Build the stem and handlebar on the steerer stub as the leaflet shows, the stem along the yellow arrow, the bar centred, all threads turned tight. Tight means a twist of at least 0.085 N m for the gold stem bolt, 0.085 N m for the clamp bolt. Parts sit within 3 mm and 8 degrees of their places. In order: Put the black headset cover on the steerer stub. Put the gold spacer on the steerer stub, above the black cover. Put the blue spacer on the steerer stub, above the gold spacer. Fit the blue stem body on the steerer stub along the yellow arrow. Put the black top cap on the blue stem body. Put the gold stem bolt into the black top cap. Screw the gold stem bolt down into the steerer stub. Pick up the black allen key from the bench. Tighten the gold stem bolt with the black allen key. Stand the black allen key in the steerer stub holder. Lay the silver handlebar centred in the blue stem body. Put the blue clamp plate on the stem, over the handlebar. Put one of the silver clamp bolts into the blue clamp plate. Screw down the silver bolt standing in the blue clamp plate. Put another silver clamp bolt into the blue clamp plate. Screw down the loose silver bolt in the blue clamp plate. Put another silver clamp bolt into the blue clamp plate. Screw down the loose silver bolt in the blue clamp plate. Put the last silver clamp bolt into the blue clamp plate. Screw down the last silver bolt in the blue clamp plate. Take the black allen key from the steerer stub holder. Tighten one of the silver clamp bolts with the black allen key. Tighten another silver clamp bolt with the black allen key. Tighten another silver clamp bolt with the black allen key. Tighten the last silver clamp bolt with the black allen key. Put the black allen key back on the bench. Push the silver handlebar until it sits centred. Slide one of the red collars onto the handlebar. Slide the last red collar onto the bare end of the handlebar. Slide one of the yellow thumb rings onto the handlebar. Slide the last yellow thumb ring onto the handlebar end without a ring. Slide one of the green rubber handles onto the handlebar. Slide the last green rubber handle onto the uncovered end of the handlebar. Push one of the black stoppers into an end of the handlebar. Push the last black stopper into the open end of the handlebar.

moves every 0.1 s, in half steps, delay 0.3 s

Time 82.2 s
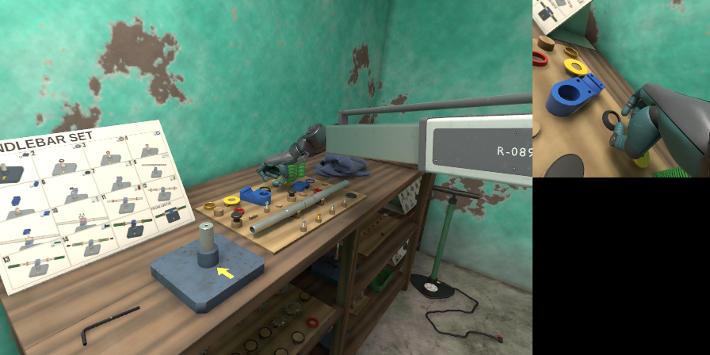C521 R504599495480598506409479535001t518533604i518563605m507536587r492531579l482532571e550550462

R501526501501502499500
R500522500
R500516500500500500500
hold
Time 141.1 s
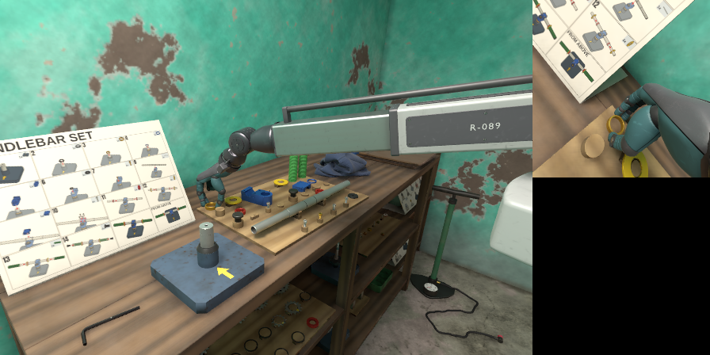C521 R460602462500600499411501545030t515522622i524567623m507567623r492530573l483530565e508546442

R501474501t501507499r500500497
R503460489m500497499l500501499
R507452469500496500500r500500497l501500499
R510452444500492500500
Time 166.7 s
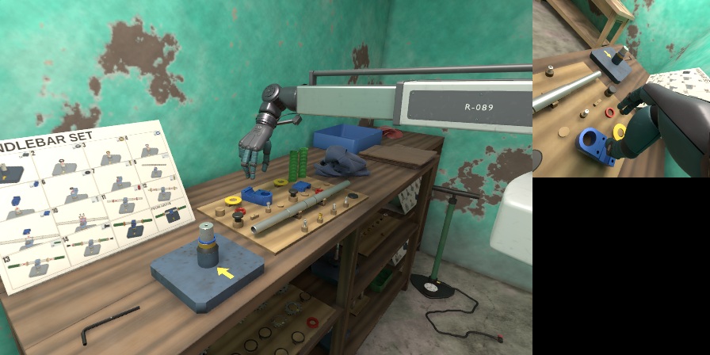C521 R496582471499600499447498415056t515512622i524584623m506583623r491531578l481532571e527531482

hold
hold
hold
R501512501
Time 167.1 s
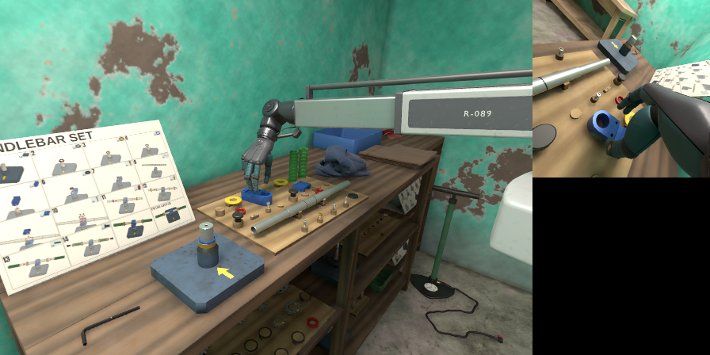C521 R496590474500600499447499415056t515512622i524583623m506583623r492531578l482532571e526536483

R500526500
R500532500
R501530501
R501530501
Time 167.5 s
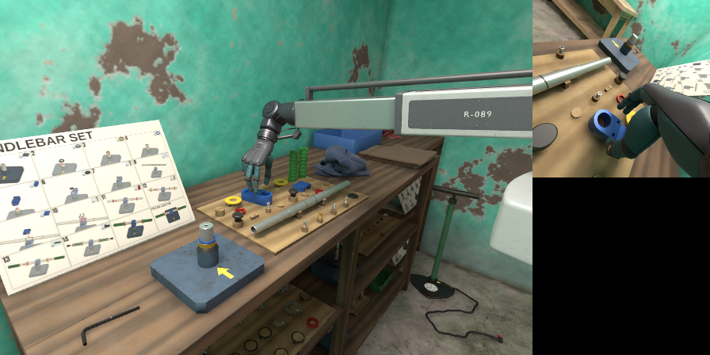C521 R496593474500600499447499415056t515512622i524583623m506583623r492531578l482532571e526538483

R501528501
R501516501
R501504501
hold
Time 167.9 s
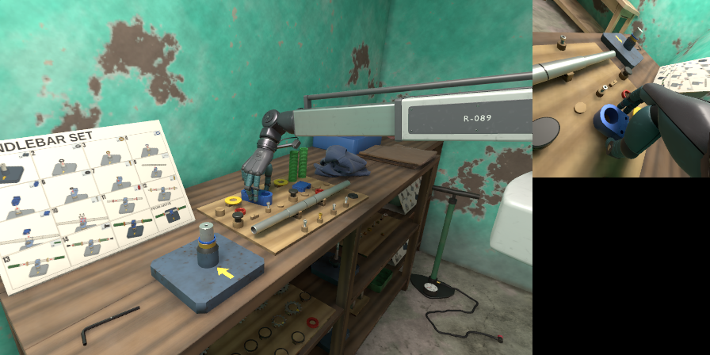C521 R496600474500600499447499415056t515512622i524583623m506583623r492531578l482532571e526544483

Rt500502500i500497500m500496500
Rt500504500i500496500m500495500
Ri500496500m500495500
Rt500503500i500496500m500495500
Rt500502500i500496500m500495500
Rt500502500i500495500m500495500
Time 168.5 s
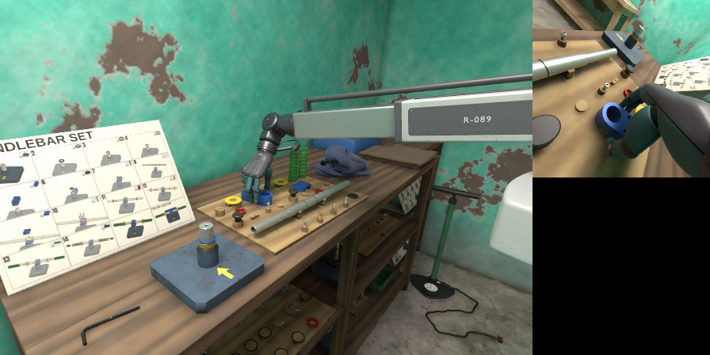C521 R496600474500600499447499415050t515514622i524580623m506579623r492531578l482532571e526545483

R501500501t500502500i500494500m500499500
Rt500503500i500494500
Rt500503500i500499500
Rt500510498i499494499m500493498r500499498l501500499
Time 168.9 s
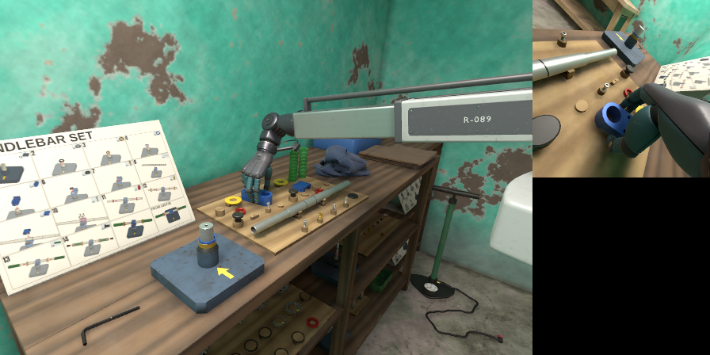C521 R496600473500600499447499415043t515517622i524575623m506575623r492531578l482532571e526545483

Rt501521495i499488498m499487497r500499496l501499496
Rt503529491i498482497m499483495l502499496
Rr500499496l502499496
Rt503530490i498482496m500484494r500499496l502500496
Rm500484495r500499496l501499496
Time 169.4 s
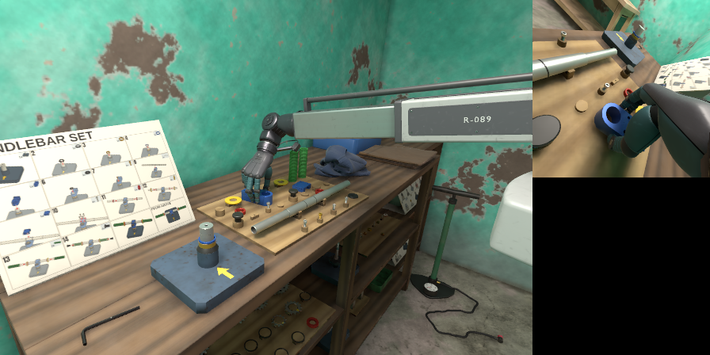C521 R496601473500600499447499415039t515519622i524572623m506573623r492531575l482531567e526545483

Rr500499496l501499496
Rr500499496l501499496
R501490501r500499496
R501472501r500499496l500500498
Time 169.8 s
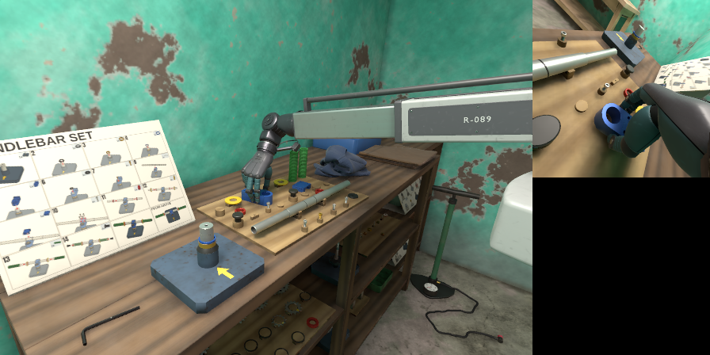C521 R496600473500600499447499415038t515519622i524572623m507572623r492529571l484530562e526545483

R500454497t503531490r500499496l500501498
R497442491499502501500
R490446469
R477458431500502500500r500500497l500501499
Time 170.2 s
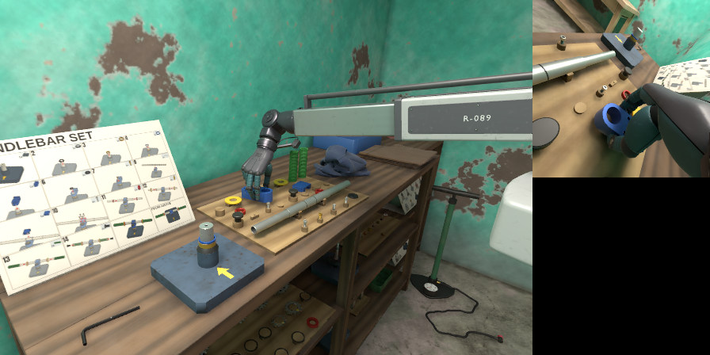C521 R496595473500600499447499415038t515519622i524572623m507572623r492528567l483530559e526540483

R468466407500504500500
R465468401500506500500
R466466403
R466466403500504500500
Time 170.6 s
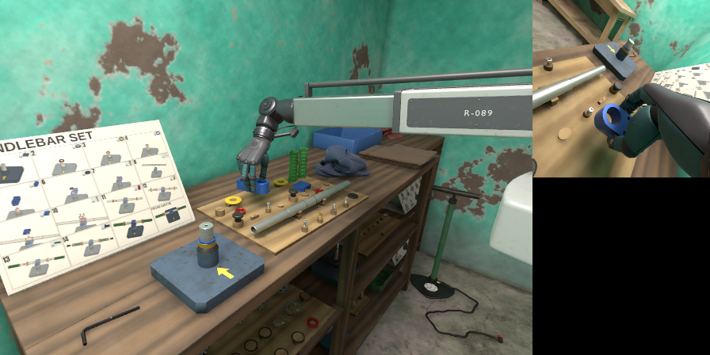C521 R491586460500600499445499416038t515519622i524572623m507572623r492528565l483531557e523532471

R466468403499506501500
R465468401
R465466401499504501500
R466468403500504500500
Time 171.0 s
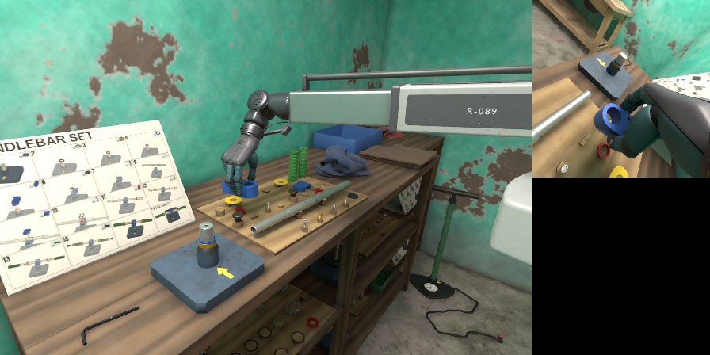C521 R483579438501600499442500419038t515519622i524572623m507572623r492528564l483531556e518526451

R466468403500504500500
R465466401499504501500
R466466403499504501500
R468468404499506501500
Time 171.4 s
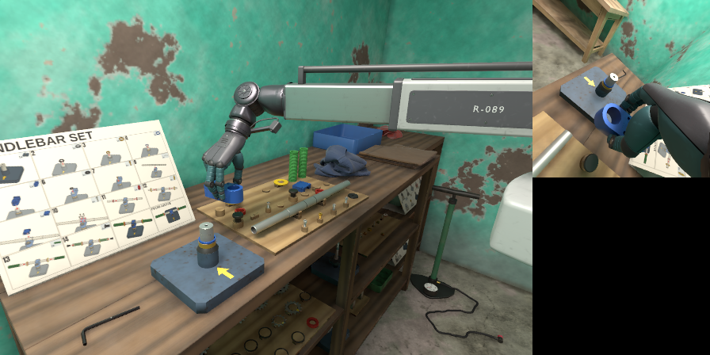C521 R475572416501600500440501420038t515519622i524572623m507572623r492528564l483531556e512520431

R473484421
R482510451499502501500
R491520478
R499512493
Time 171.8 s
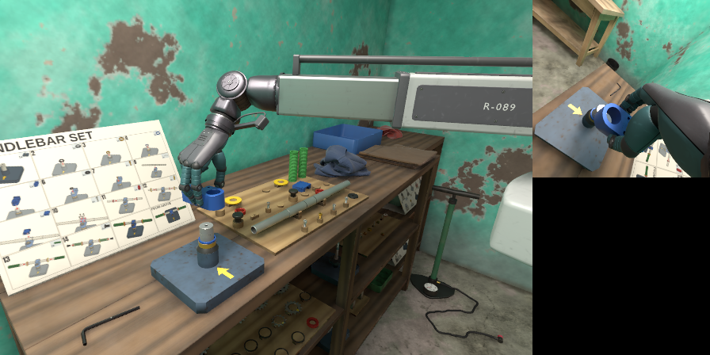C521 R468567395501600500437501422038t515519622i524572623m507572623r492528564l483531556e507515413

hold
hold
hold
hold
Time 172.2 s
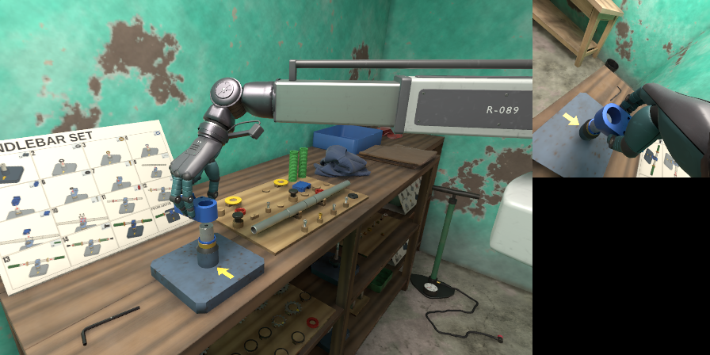C521 R467570392501600499437500423038t515519622i524572623m507572623r492528564l483531556e506518410

R500504503503502503500
R499508501504502504500t504531489r499501498
R500510500505502506500
R501510501505502506500
R501506501
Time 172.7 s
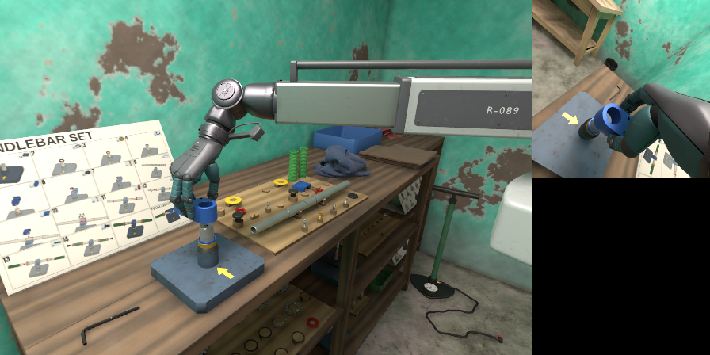C521 R467571392499600501436500423038t515519622i524572623m507572623r492528564l483531556e507519409

hold
hold
hold
R501502504
